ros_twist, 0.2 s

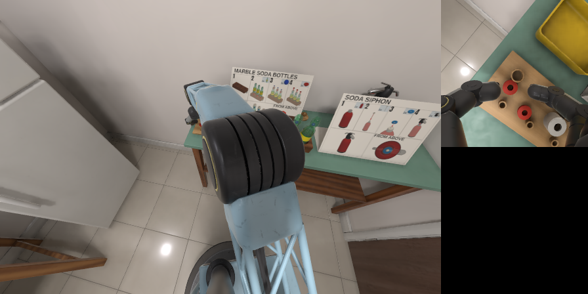R -94 903 53, -2 38 -93, 95 31 10, 37, tips 0 -31 158, 30 125 157, 0 29 161, -30 125 157. Base. Head 83 55. Camera -52 275 675, 7 56 -82, 99 -12 0

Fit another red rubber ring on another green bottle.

twist: {linear: {x: 0.000, y: -0.001, z: -0.016}, angular: {x: 0.00, y: 0.00, z: 0.00}}
gripper: {position: 0.037}
thumb: {thumb_x: 0.000, thumb_y: 0.000, thumb_z: 0.000}
index: {index_x: 0.000, index_y: 0.000, index_z: 0.000}
middle: {middle_x: 0.000, middle_y: 0.000, middle_z: 0.000}
ring: {ring_x: 0.000, ring_y: 0.000, ring_z: 0.000}
cmd_vel: {linear: {x: 0.000, y: 0.000}, angular: {z: 0.00}}
head: {pan: 0.00, tilt: 0.00}
